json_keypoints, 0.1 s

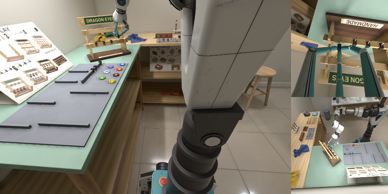R 419 -763 966, 37 -59 -72, 93 27 25, 10, tips 0 -14 198, 10 6 199, -6 4 197. Base. Camera 118 256 1143, 10 -81 -58, -99 -9 -5
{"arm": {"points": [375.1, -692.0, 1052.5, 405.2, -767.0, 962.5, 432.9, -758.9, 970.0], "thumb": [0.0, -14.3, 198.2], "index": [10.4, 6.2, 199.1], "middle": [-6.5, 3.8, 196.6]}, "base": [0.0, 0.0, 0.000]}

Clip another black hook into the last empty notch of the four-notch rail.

{"arm": {"points": [376.1, -691.5, 1051.5, 409.8, -765.0, 962.3, 428.4, -759.9, 967.3], "thumb": [0.0, -10.8, 197.2], "index": [6.3, 1.6, 197.5], "middle": [-6.0, 3.6, 196.4]}, "base": [0.1, 0.1, 0.000]}
